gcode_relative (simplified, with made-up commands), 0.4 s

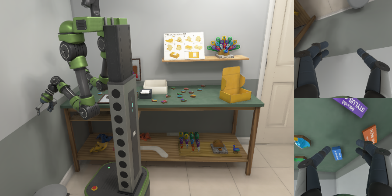R 510 -500 94, 30 -10 -95, 61 79 11, 64, tips 0 -41 146, 12 40 147, -12 40 147. L 415 205 152, 41 0 -91, 16 99 7, 72, tips 0 45 145, 12 -44 147, -12 -44 146. Base. Camera -693 1298 703, 28 -90 -33, -96 -28 -4

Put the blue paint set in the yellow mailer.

T1 G91 G1 X54.6 Y-63.8 Z-23.8 A-0.2 B5.7 C0.0 S64.0
T2 G91 G1 X0.0 Y0.0 Z0.0 A0.0 B0.0 C0.0 S72.0
